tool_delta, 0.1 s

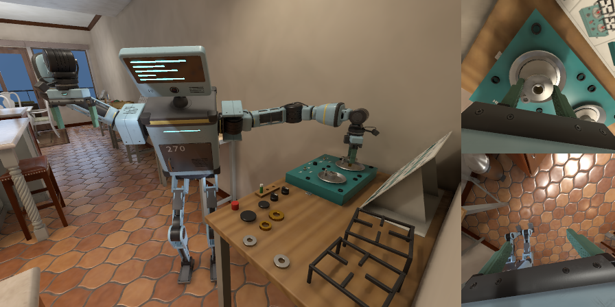R -548 147 724, 0 100 0, -100 0 -6, 110. L 586 394 943, 0 100 0, -35 0 -94, 55. Base. Camera 1343, -1 35 94, 100 2 0

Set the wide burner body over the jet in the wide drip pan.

L500500507500500500490 B500500500
